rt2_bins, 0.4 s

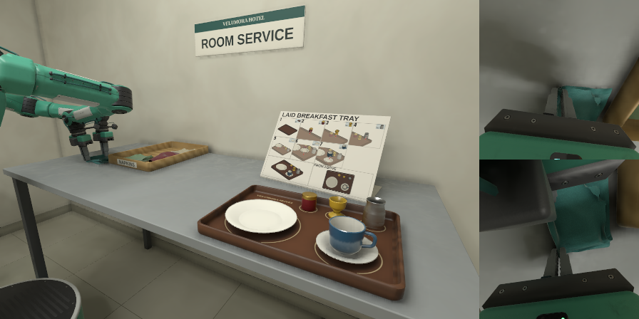R 486 85 20, 12 -5 -99, 5 -100 6, 5. L 591 94 19, -4 -7 -100, 6 -100 7, 9. Base. Camera -174 -1210 335, 83 49 -25, 51 -86 0

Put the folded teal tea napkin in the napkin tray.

0 128 125 143 129 128 128 254 127 124 144 128 128 128 245 128 128 128
